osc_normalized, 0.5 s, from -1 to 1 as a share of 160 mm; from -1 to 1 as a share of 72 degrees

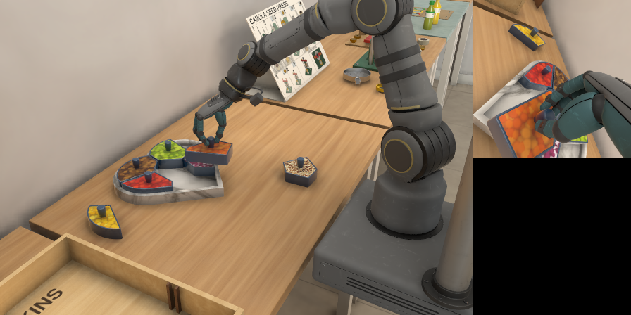R 518 20 924, 1 0 -100, 75 67 1, 11, tips 13 28 104, 20 51 105, 5 51 105. Base. Camera -76 826 1467, 47 -72 -51, -85 -53 -2

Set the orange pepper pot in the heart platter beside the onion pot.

[0.060, 0.166, -0.172, 0.002, 0.000, 0.185, 1.00, 0.000, 0.000, 0.000, 0.000, 0.000, 0.000, 0.000, 0.000, 0.000, 0.000, 0.000, 0.000]
